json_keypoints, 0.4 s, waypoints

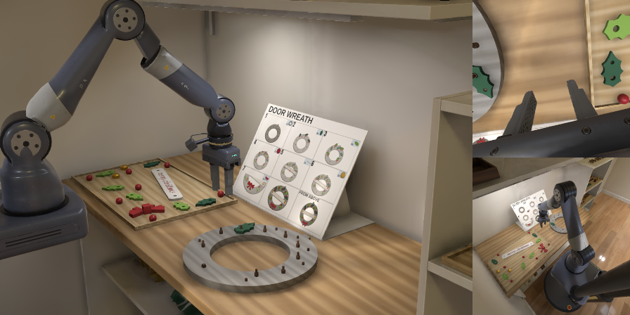R 533 -114 892, 0 -1 -100, -12 99 -1, 46. Base. Camera -244 -1414 1460, 51 80 -30, 84 -54 -3
{"arm": {"points": [533.2, -113.7, 1011.8, 537.1, -147.1, 892.0, 529.0, -81.7, 891.6]}, "base": [0.0, 0.0, 0.000]}

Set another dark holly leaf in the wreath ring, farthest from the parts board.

{"arm": {"points": [546.6, -9.0, 992.0, 547.5, -42.7, 872.2, 544.2, 23.1, 871.8]}}
